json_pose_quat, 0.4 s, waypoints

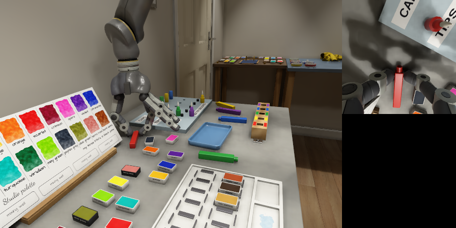R 622 -241 25, -3 4 -100, -100 -9 2, 16, tips 0 -21 176, 30 124 157, 0 18 178, -30 122 159. Base. Camera 465 394 302, 7 -94 -34, -100 -6 -4
{"arm": {"position": [0.622, -0.241, 0.025], "rotation": [0.007, -0.736, 0.676, 0.026], "gripper": 0.016, "thumb": [0.000, -0.021, 0.176], "index": [0.030, 0.124, 0.157], "middle": [0.000, 0.018, 0.178], "ring": [-0.030, 0.122, 0.159]}, "base": [0.000, 0.000, 0.000]}

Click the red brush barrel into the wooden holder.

{"arm": {"position": [0.621, -0.241, 0.034], "rotation": [0.007, -0.736, 0.676, 0.029], "gripper": 0.000, "thumb": [0.000, -0.008, 0.171], "index": [0.030, 0.121, 0.160], "middle": [0.000, -0.002, 0.171], "ring": [-0.030, 0.123, 0.158]}}
